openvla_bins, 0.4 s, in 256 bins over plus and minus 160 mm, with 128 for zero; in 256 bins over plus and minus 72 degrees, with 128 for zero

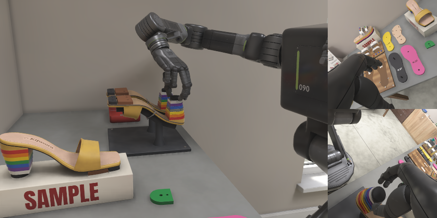R 36 -44 828, 0 97 25, 63 19 -75, 43, tips 14 18 124, 24 76 125, 6 76 125, -10 41 62, -22 39 56. L 271 -72 376, -1 96 27, 94 -8 32, 96, tips 15 12 123, 21 -106 124, 4 -106 125, -13 -107 122, -28 -104 102. Base. Camera 343, 1 -96 -27

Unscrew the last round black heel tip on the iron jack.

127 129 128 128 185 144 115 128 128 128 128 128 128 128 128 128 128 128 129 128 128 130 128 128 128 128 128 128 255 128 128 128 128 128 128 128 128 128 128 128 128 128 128 128 128 128 128
